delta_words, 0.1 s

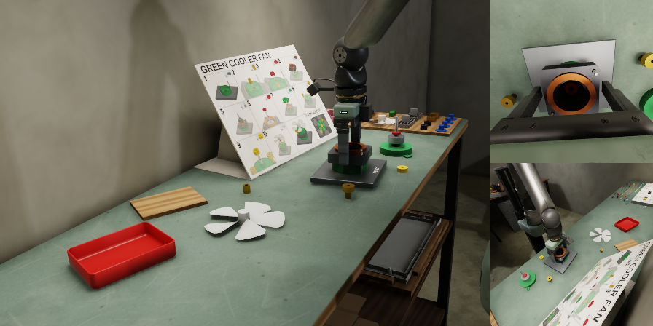R 219 348 1043, 0 100 0, 43 0 90, 100. Base. Camera 404, -2 33 95, 100 7 0

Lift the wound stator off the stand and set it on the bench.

R right 0 tipaway 0 close 40 B500500500
